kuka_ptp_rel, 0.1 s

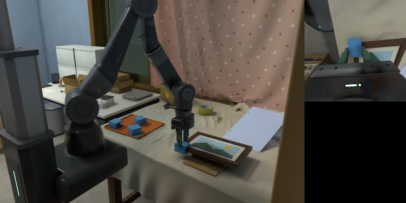R joints 31 41 107 0 32 -121, 364 -264 79, 0 0 -100, 100 0 0, 39. Torso joints 448. Base. Camera -461 -758 572, 74 59 -31, 62 -79 -2

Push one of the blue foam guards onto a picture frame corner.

PTP_REL {A1 -0.03, A2 0.00, A3 0.03, A4 -0.22, A5 -0.06, A6 0.17}
GRIP(59.8)
